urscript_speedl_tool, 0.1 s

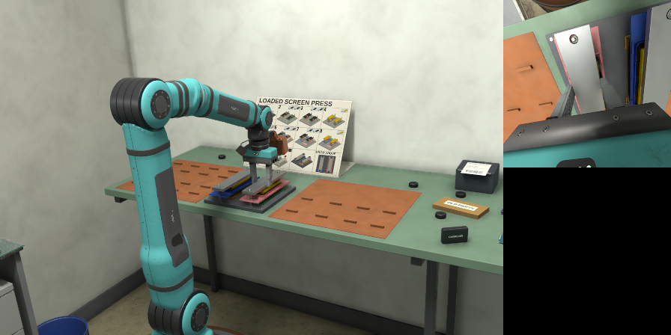R -8 614 1673, 0 100 0, -85 0 53, 48. Base. Camera 683, -2 32 95, 100 7 0

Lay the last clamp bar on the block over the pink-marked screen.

speedl(in_tool([-0.001, 0.003, 0.017, 0.00, 0.00, 0.00]), a=5)
rq_move(166)
set_base([0.000, 0.000, 0.00])
